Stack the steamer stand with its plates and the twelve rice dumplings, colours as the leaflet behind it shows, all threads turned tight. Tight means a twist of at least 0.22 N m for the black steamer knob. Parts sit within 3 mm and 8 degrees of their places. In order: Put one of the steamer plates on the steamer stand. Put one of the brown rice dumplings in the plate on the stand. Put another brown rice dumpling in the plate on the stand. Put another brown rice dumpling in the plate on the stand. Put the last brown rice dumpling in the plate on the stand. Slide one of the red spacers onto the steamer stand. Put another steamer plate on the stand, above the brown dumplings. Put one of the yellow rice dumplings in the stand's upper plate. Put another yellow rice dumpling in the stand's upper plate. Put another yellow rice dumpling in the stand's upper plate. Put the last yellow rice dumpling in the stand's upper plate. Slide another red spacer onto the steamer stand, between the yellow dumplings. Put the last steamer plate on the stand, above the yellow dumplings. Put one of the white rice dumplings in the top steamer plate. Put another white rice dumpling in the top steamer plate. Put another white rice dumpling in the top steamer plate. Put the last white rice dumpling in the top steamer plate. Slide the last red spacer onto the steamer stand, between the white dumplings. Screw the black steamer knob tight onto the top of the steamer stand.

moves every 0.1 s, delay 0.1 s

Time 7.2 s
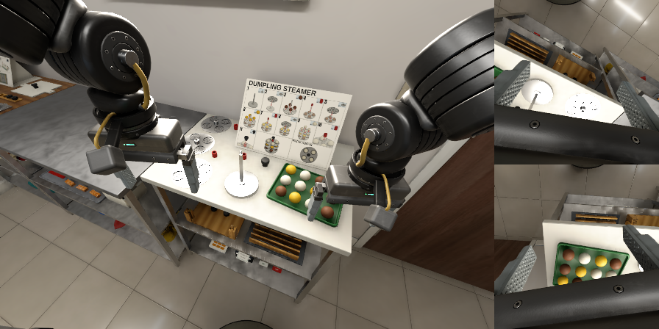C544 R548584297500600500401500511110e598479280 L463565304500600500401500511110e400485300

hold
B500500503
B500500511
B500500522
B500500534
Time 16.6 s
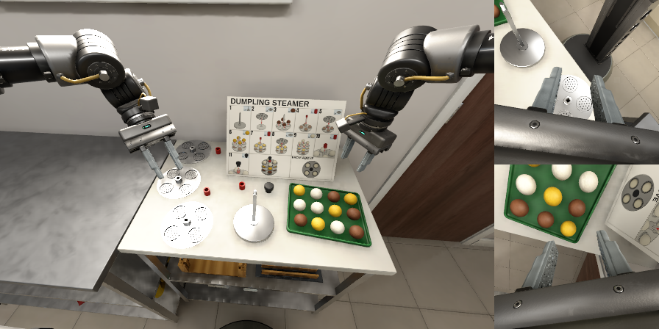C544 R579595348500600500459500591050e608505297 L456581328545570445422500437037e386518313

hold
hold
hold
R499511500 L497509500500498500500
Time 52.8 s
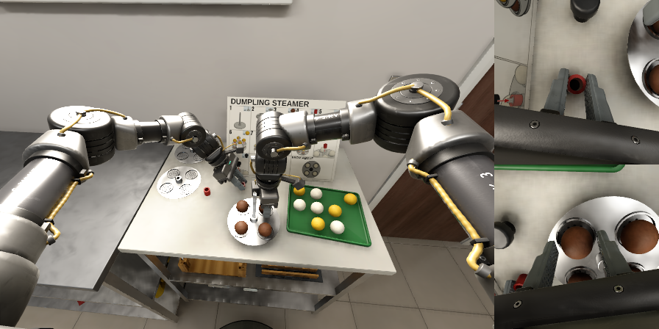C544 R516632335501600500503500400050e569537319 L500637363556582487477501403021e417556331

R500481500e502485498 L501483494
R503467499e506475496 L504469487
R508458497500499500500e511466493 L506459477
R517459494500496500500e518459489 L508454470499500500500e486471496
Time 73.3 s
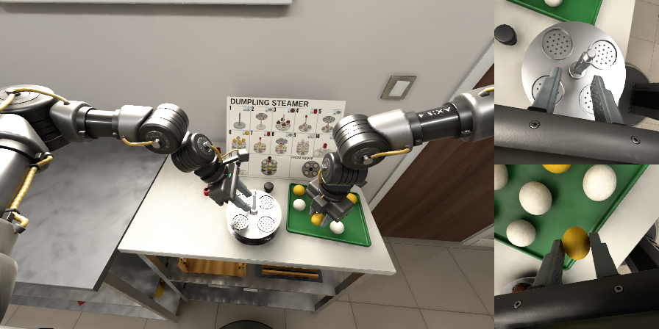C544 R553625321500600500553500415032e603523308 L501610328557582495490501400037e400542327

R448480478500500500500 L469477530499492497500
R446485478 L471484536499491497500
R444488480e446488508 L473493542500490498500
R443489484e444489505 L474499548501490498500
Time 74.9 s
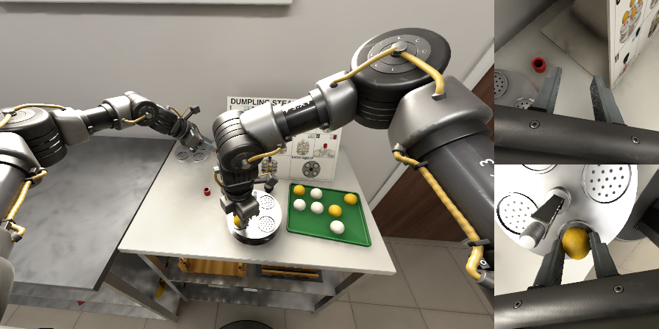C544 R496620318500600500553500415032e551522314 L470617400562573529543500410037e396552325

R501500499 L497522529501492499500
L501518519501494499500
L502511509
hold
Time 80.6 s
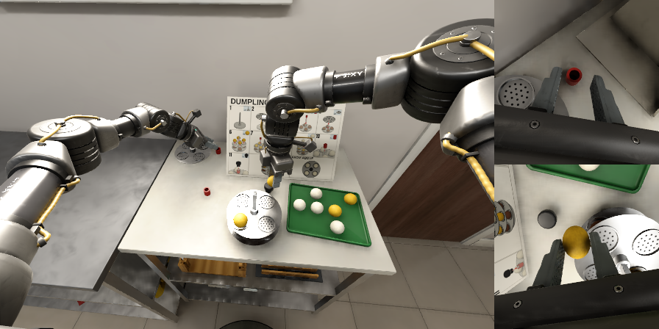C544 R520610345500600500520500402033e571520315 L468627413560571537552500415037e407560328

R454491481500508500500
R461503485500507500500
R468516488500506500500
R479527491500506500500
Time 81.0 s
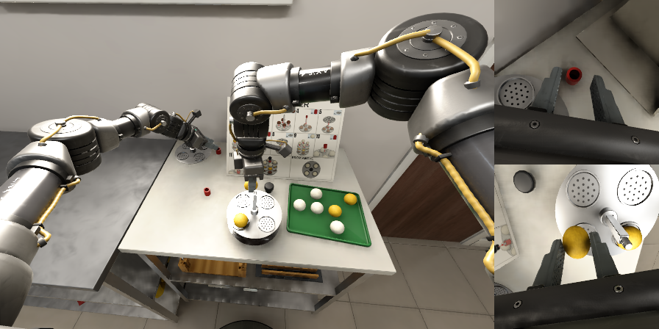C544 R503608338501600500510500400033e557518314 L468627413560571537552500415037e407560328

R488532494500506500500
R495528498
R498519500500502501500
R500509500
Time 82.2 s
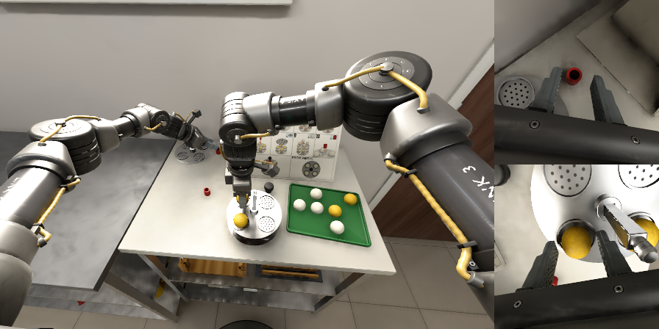C544 R498621336500600500503500400050e551529316 L468627413560571537552500415037e407560328

R501493500
R501481500500499500500
R500472504501498500500
R500469508501497500500
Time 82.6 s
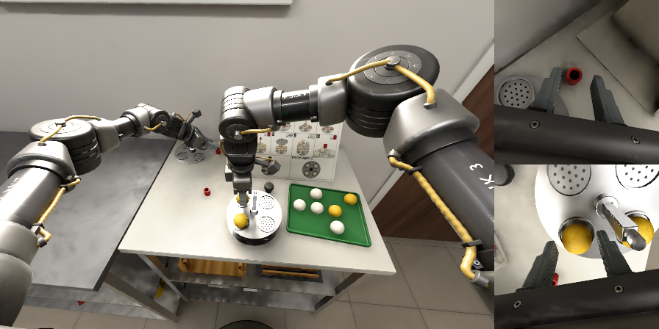C544 R498616336500600500504500400050e552527316 L468627413560571537552500415037e407560328

R503477512500496500500
R507487514e501488496
R517498512500497500500
R530503507500496500500
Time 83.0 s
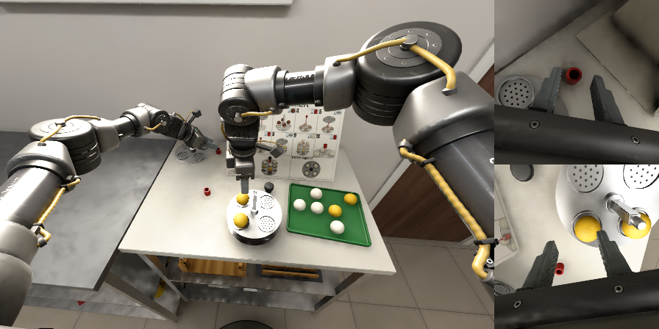C544 R500608341500600500508500400050e552520314 L468627413560570537552500415037e407560328

R542507502500494500500
R552509499500494500500
R557509496500493500500
R558509495500493500500
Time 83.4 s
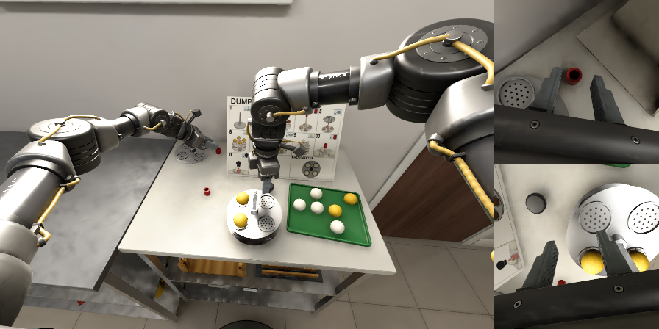C544 R517611342500600500515500401050e565520315 L468627413560571537552500415037e407560328

R557510494500493500500e551499494
R557510494500493500500
R558510493499493500500
R557511493499493500500
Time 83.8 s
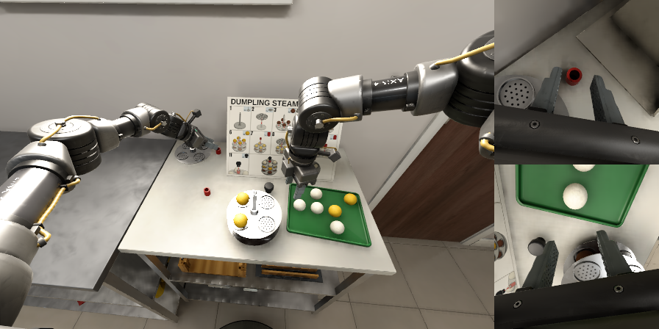C544 R540615339500600501525501403050e587520312 L468627413560571537552500415037e407560328

R557513493500493499500
R557514493500492499500e543505483
R553517493500493499500e539506483
R547519494500494500500e535509484
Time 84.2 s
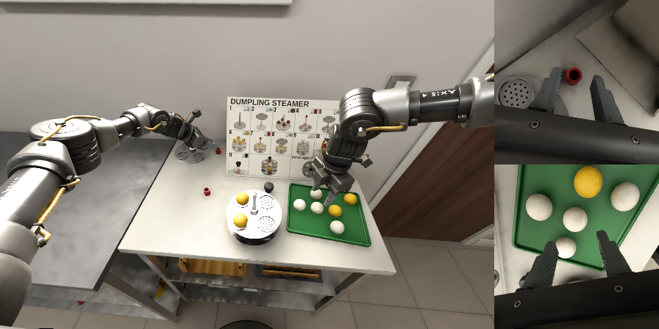C544 R562620336500600500535500406050e605522306 L468627413560571537552500415037e407560328

R536520495500495500500
R524520497500496500500
R512515499
hold
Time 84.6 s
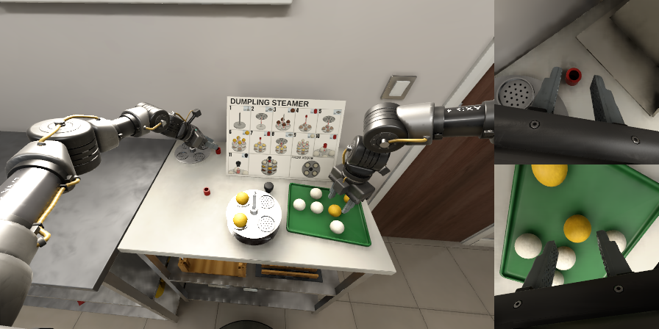C544 R575628334500600500541500409050e616526302 L468627413560571537552500415037e407560328

R500501500
hold
hold
R499509499
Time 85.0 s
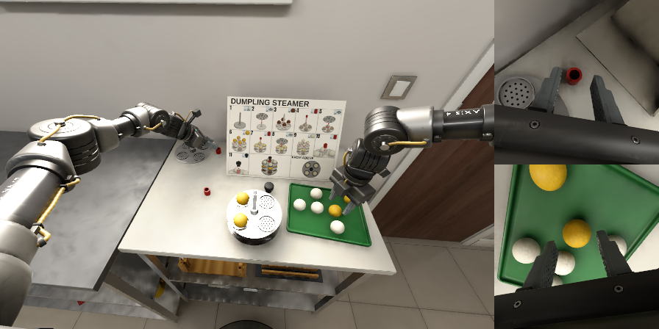C544 R575629334500600500541500409050e617528301 L468627413560571537552500415037e407560328

R499519499499499500500
R499522500
R500518501500500500500
R500511500
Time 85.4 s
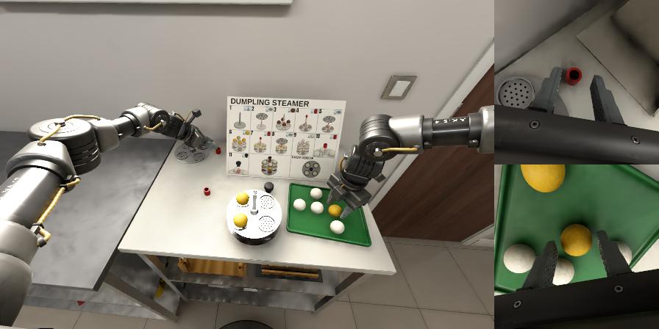C544 R575635334500600499542499409050e616532303 L468627413560571537552500415037e407560328

R500504499
hold
R500499500500500500481
hold
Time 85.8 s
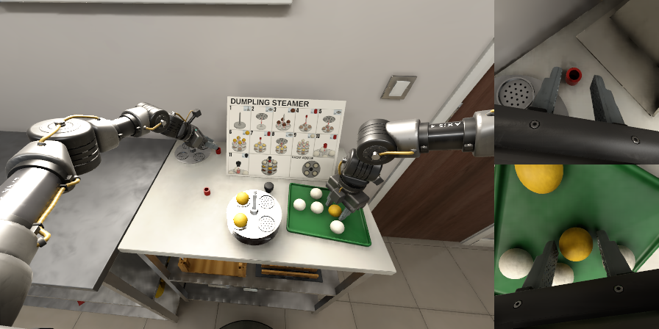C544 R575637334500600500541500409050e616534303 L468627413560571537552500415037e407560328

R500500500
hold
hold
hold
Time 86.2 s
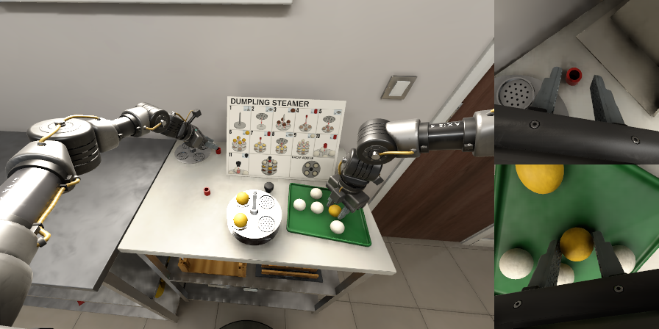C544 R575637334500600500541500409039e616534303 L468627413560571537552500415037e407560328

R500498500
R499489500500501500500
R497478499500502500500
R489469496500504500500e497477497
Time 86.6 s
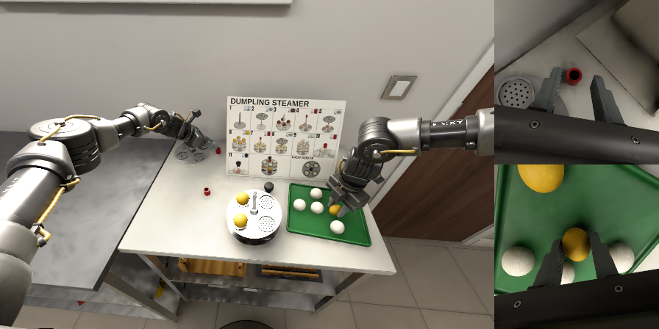C544 R575635334500600500540500409033e616533303 L468627413560571537552500415037e407560328

R479466492500506500500e490475500
R466468489500507500500e483477504
R457473486500508500500e476482508
R452479485500509500500e468487512
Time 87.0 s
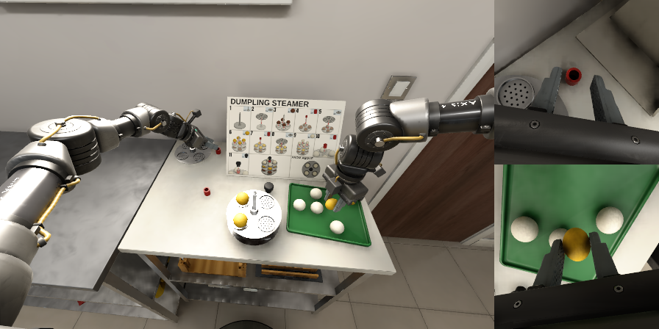C544 R565622331500600500533500406032e612524303 L468627413560571537552500415037e407560329

R450483484500509500500e465488513
R448488483500508500500
R447490482499508500500
R446492482499509500500
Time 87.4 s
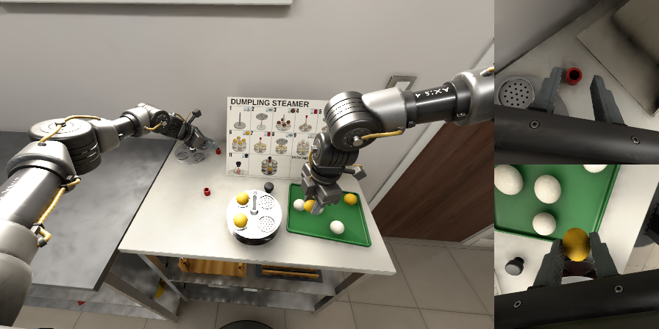C544 R545616325500600500522500402032e599520308 L468627413560571537552500415037e407560328

R448494483500509501500
R450499484500508501500e456500509
R453503485500507500500e456502508
R463508488500506500500e462506506
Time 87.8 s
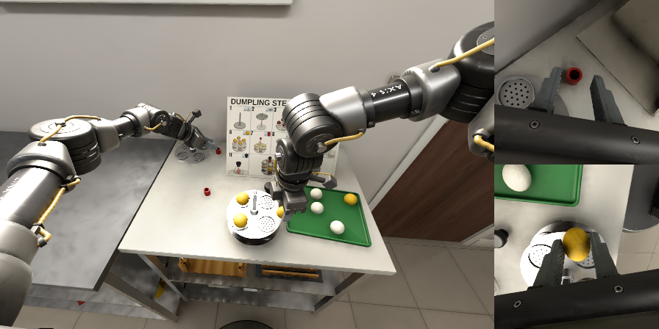C544 R525615319500600500510500400032e582519313 L468627413560571537552500415037e407560328

R473513491500505501500
R486515495500503501500
R495514498
R500508500500501500500
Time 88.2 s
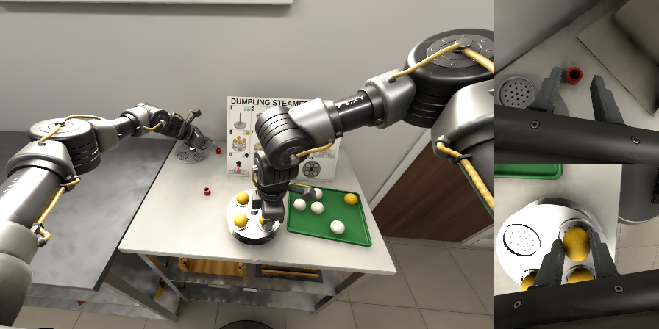C544 R515619316500600500504500400032e570522315 L468627413560570537552500415037e407560328

R501503500
hold
hold
R500500500
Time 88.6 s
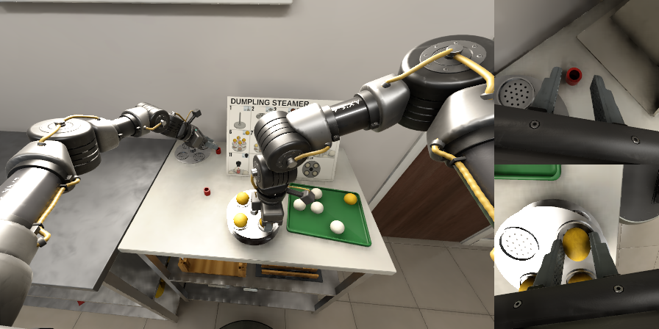C544 R515621316500600500503500400032e570524316 L468627413560571537552500415037e407560328

R500500500500500500518
hold
hold
hold
hold
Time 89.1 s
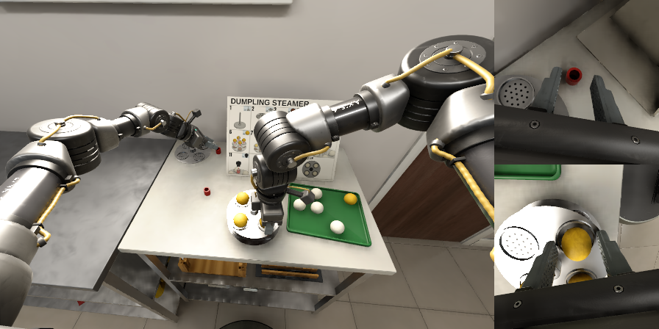C544 R515621316500600500503500400050e570524316 L468627413560571537552500415037e407560328

hold
R501495500
R501486500
R506480502
R514480505
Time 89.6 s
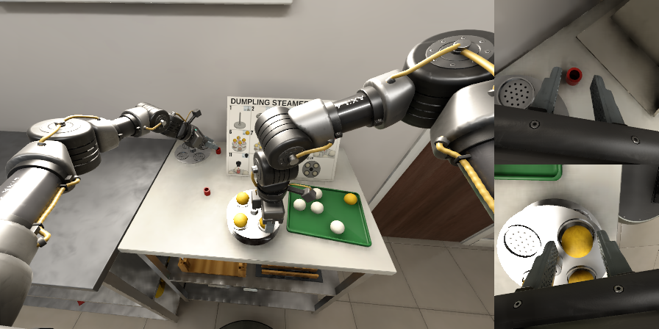C544 R515618316500600500503500400050e570523315 L468627413560571537552500415037e407560328

R527485510
R540491516
R549497520e544495491
R552501521
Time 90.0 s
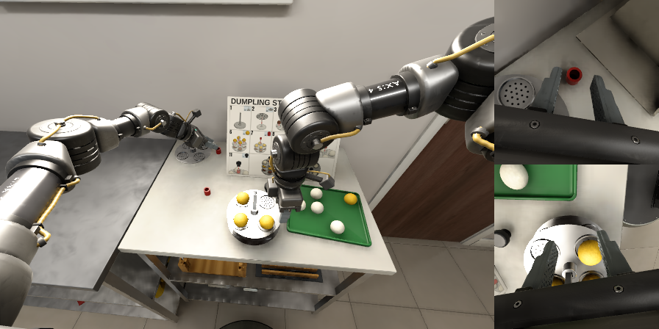C544 R527612321500600500503500400050e580518313 L468627413560570537552500415037e407560328

R553503521
R553504521
R553506521
R553507521e536505486
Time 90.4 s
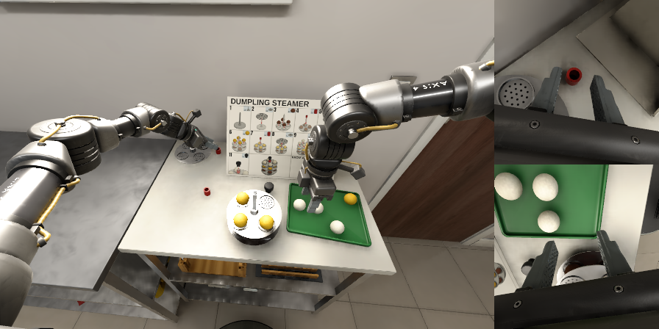C544 R548614329500600500503500400050e598519308 L468627413560571537552500415037e407560328

R553509521e533505486
R552509521e529506487
R552510521e526508488
R552512520e523509489
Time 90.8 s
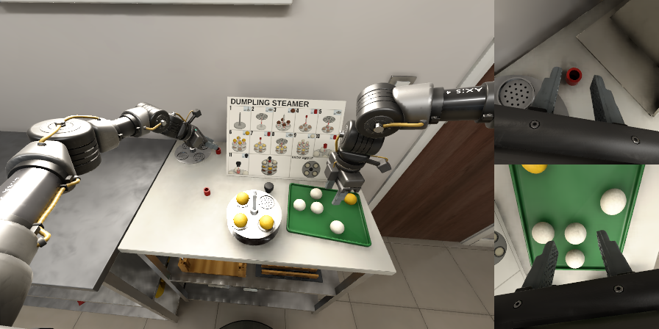C544 R569617337500600500503500400050e611521303 L468627413560571537552500415037e407560328

R549515519
R544517518
R535519514
R522518510
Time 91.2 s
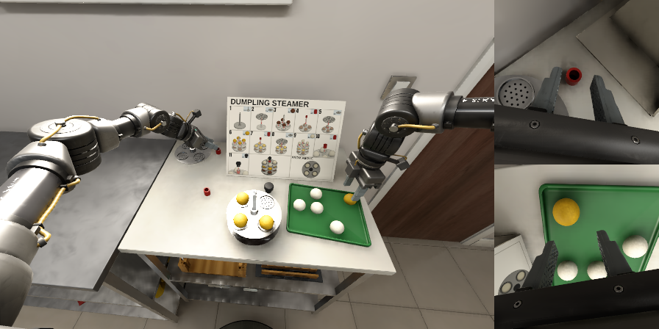C544 R588624344500600500503500400050e619526299 L468627413560571537552500415037e407560328

R511514504
R504507502
hold
hold
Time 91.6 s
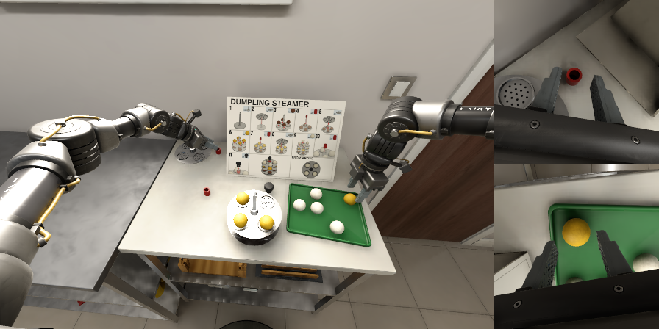C544 R592628346500600500503500400050e621530299 L468627413560571537552500415037e407560328

hold
R499509500
R499519500
R499522500
R500519500
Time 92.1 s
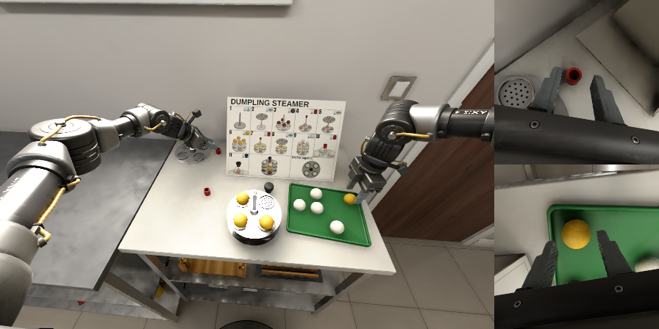C544 R592632346500600500503500400050e620532300 L468627413560571537552500415037e407560328

R500511500
hold
hold
R500499500500500500481
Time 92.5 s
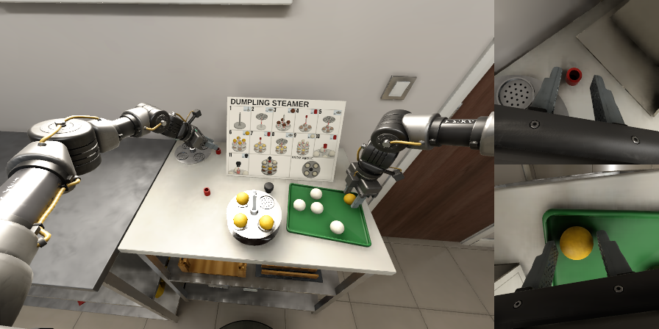C544 R592637346500600500503500400050e620536301 L468627413560571537552500415037e407560328

hold
hold
hold
R500498499
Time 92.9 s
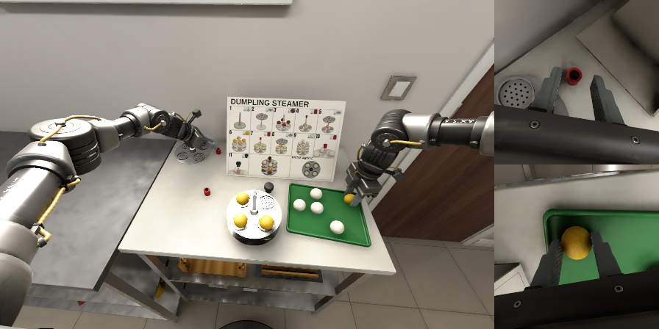C544 R592637346500600500503500400035e620536301 L468627413560571537552500415037e407560328

R498490499
R495481499
R484476498
R472475495
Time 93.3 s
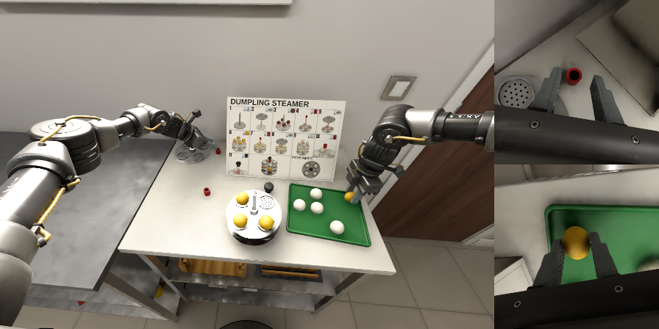C544 R591632346500600500503500400033e620534300 L468627413560571537552500415037e407560328

R459477493
R451479492
R448483492
R446484491
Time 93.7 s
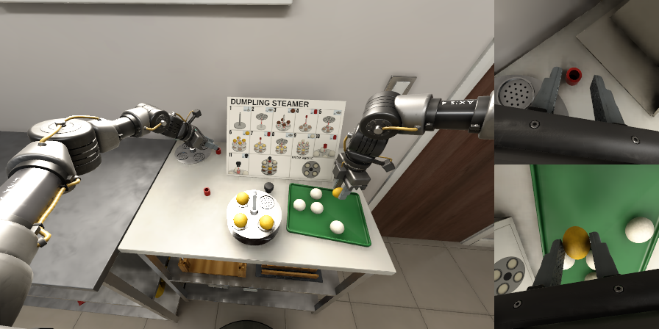C544 R575623343500600500503500400033e615528303 L468627413560571537552500415037e407560328

R446487490e467490514
R445487490e465489513
R445489491e462491513
R444489491
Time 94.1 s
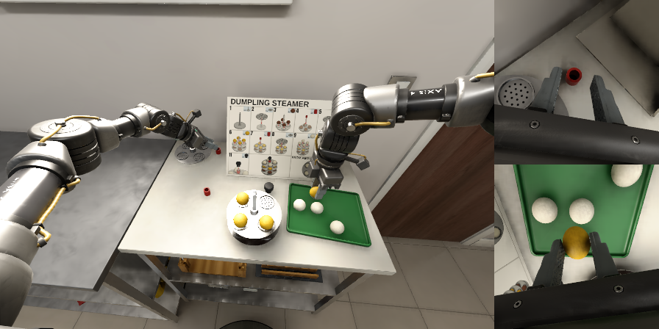C544 R553618340500600500503500400033e602525309 L468627413560571537552500415037e407560328

R445491491
R446492491
R447496491
R451500492 L501501500
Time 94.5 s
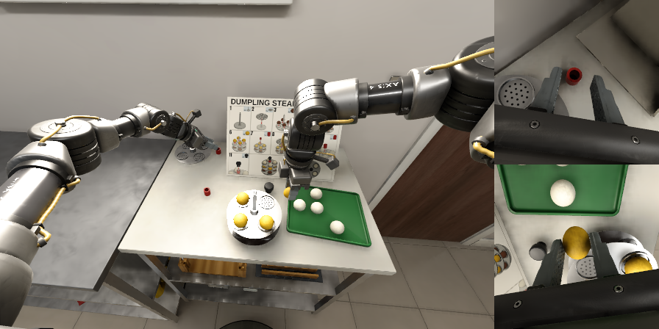C544 R532615337500600500503500400033e586523313 L468627413560571537552500415037e407560328

R461506493 L505510504
R472511495e475507504 L510520507
R485514497e485508503 L512524507
R495513500e494507502 L510520505
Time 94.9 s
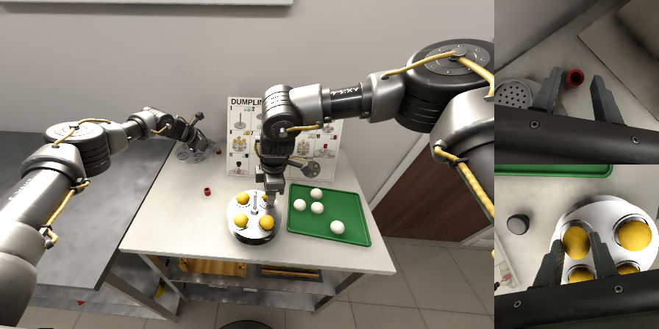C544 R518618335500600500503500400033e572525316 L471632415561570537552500415037e412563329

R500508500 L505511503
L502503501
hold
hold
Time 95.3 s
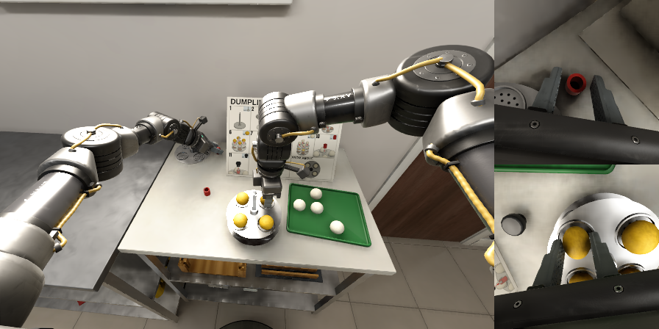C544 R517620335500600500503500400033e570527317 L472636416561570537552500415037e417566330

hold
R500500500500500500517 L500500500500500500462
R500500500
L500500499
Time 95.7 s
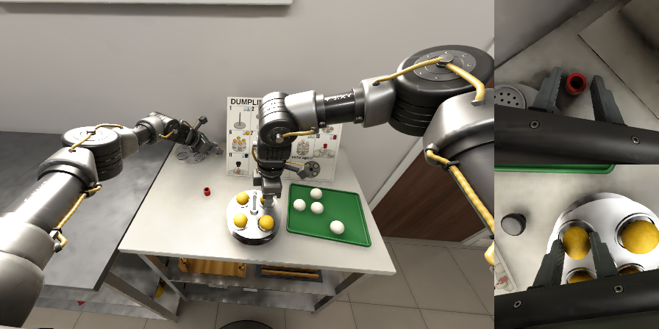C544 R517620335500600500503500400040e570527317 L472636416560570537552500415037e417566330

hold
hold
hold
R501495500 L500494499
R501485500501499500500 L501482497500502500500
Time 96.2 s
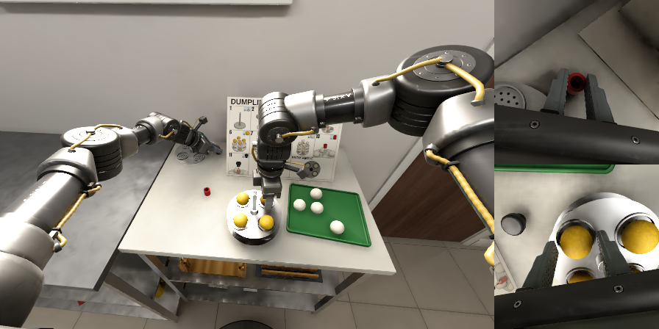C544 R517620335500600500503500400050e570527317 L472636416560570537552500415022e417566330

R505478500501497500500 L502469488500505500500
R513479500500494500500 L504462474500508500500
R526486501500491500500 L506462460500509500500
R538495503500488500500 L507467451500510500500
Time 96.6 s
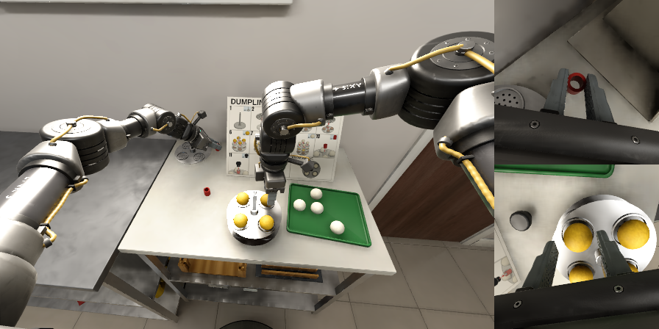C544 R519614335500600500507500400050e573522315 L473627411562571534548500412022e409560329

R548504504500486500500 L509473445500511500500
R553510504500485500500e543500491 L510478441499511500500
R555515504500484500500 L511481440499511500500e470485485
R553517504500484500500 L512481440499511500500
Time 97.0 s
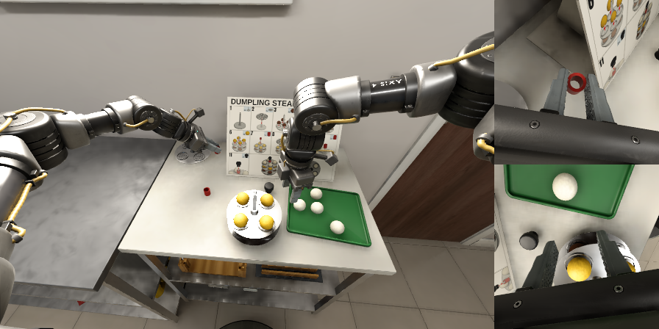C544 R536614336500600501525501403050e588521312 L476615391566571526536501407022e393553323

R550521503500485500500 L515479441499511500500
R543525503500486500500 L518480443499511500500
R532525503500488500500 L521477446500511500500
R519523502500491500500 L525476447500511500500
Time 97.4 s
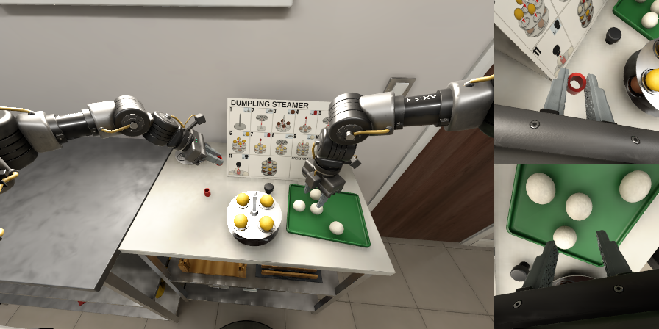C544 R555623337499600500545501411050e603526309 L481609368569571516522501403022e384549318

R509516500500494499500 L528475450499511499500
R503507500 L532473453499511499500e511483506
L535473455499511500500e516479509
R500500500 L537474456500510500500
